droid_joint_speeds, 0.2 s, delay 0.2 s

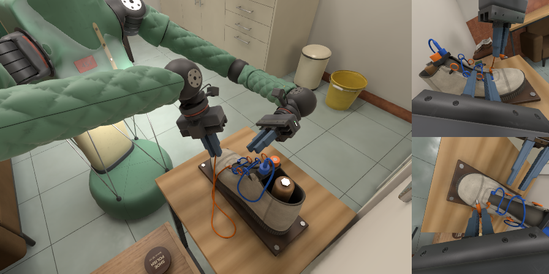R joints 114 38 -111 123 -103 73 -20, 701 -76 120, 41 -1 -91, 87 30 39, 8. L joints 52 31 -45 95 -55 65 -97, 783 -7 120, -22 -96 -17, -76 27 -59, 18. Torso joints 496. Camera 905 -391 582, -40 55 -73, 83 56 -4

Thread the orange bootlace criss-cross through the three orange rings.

[-0.01, -0.09, -0.05, -0.11, -0.24, 0.12, 0.71, 1.00, 0.00, -0.03, -0.01, -0.03, -0.01, 0.00, -0.02, 0.83, 0.002]
